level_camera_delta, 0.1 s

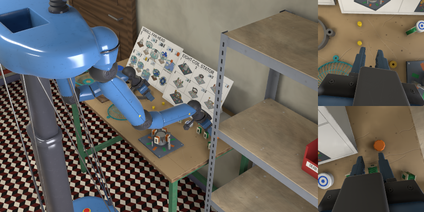R 267 1364 1715, 43 87 25, 51 0 -86, 34. L -49 1287 1925, 49 83 25, 45 0 -90, 26. Base. Camera 1403, 0 57 82, 100 0 0

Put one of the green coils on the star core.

R501502501 L500500500 B500500500
